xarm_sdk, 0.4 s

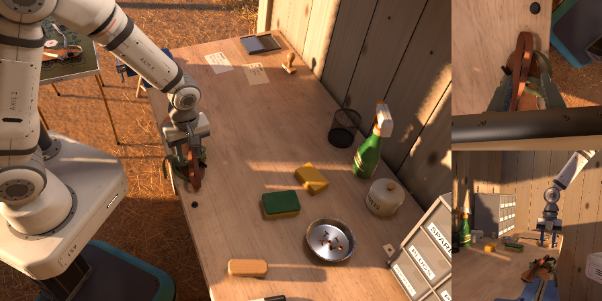R 301 302 983, 0 0 -100, -65 -76 0, 39. Camera 668 -233 1748, -28 59 -76, 90 44 0
arm.set_servo_cartesian([300.7, 301.6, 982.7, 179.8, 0.1, -40.8])
arm.set_gripper_position(302)

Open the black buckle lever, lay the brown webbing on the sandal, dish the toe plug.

arm.set_servo_cartesian([346.7, 236.1, 950.0, 179.9, 0.3, -28.0])
arm.set_gripper_position(214)
